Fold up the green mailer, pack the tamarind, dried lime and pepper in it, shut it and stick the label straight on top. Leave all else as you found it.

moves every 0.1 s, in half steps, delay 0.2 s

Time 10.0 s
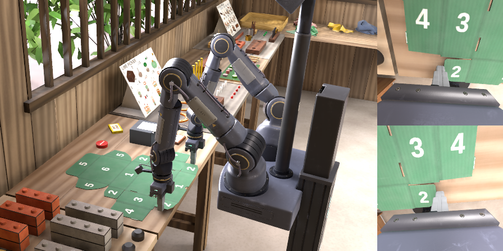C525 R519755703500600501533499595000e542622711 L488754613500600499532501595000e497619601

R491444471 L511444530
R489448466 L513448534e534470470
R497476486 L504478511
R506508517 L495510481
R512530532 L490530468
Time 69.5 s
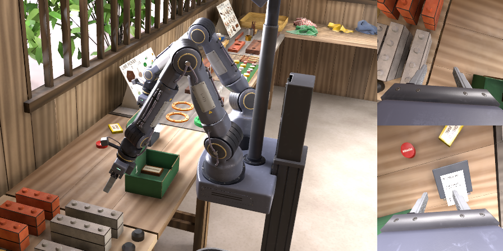C525 R457723746485599508546500589062e517610714 L439725605457590505512500599066e502602600

hold
hold
hold
hold
hold
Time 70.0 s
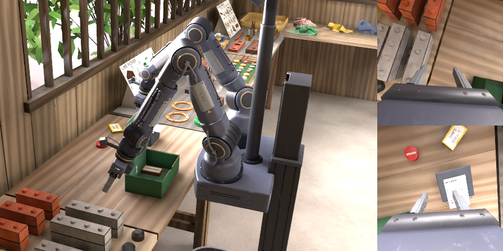C525 R457722746484598508545500589062e516610715 L440725604457590505512500599066e502602600

hold
R475504530500512500518
R447510558498526498500
R435514570498532498500
R435512570498532498500
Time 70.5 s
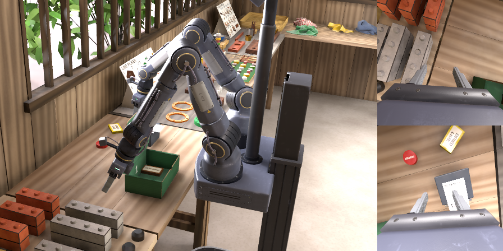C525 R452723751486599508553500585062e511614716 L440725604457590505512500599066e502602600

R437510572498532498500
R437510570498532498500
R435512572498532498500
R436514568498532500500
R438520568500532500500
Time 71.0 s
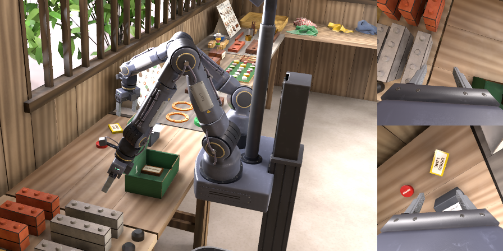C525 R433727772492599509577501563080e496632724 L440725605457590505512500599066e502602600

R443532563500534498500
R463558540498536498500
R483576518498532500500
R496552503498518502500
R500518500500508502500
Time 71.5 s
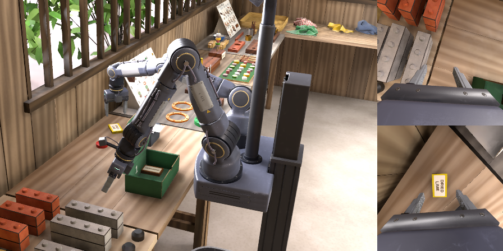C525 R423739783496599510592499540080e488658736 L440725605457590505512500599066e502602600

R500496500
hold
R502502500
R500528500
R498554502
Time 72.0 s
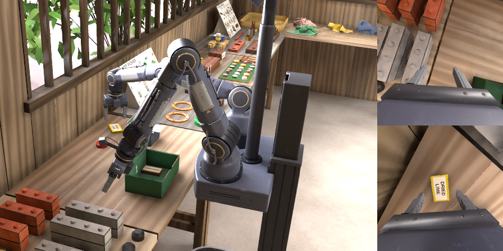C525 R423742783496599510593500536080e488660736 L440725605457590505512500599066e502602600

R498560502500502500500
R500548500
R502530500
R504516499
R502504500
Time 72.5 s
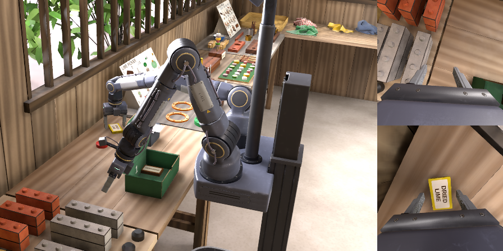C525 R422754783496599510593500536080e487669738 L440725605457590505512500599066e502602600

hold
hold
hold
R504498499500500500496
hold
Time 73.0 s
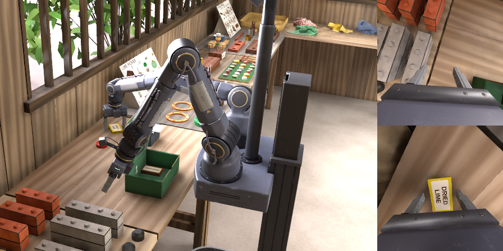C525 R422755783496599510593500536080e487669738 L440725605457590505512500599066e502602600

R502498500
hold
hold
R502500500500500500496
hold
